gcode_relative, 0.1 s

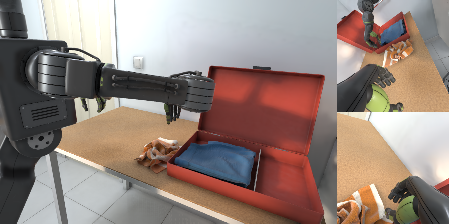R 535 -143 153, 0 0 -100, 82 57 0, 20, tips 15 30 124, 21 64 125, 4 65 125, -12 65 121, -28 67 109. L 314 151 193, 1 -1 -100, -53 85 -1, 50, tips 15 -15 124, 21 -79 125, 4 -80 126, -13 -80 121, -28 -82 109. Base. Camera -166 -683 501, 75 58 -33, 62 -78 4

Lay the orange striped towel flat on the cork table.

T1 G91 G1 X0.6 Y-1.5 Z-0.6 A0.0 B0.0 C0.0 S19.8
T2 G91 G1 X0.6 Y-1.6 Z0.0 A0.1 B0.0 C0.0 S49.9
M100 (base) 0.3 -0.6 0.0
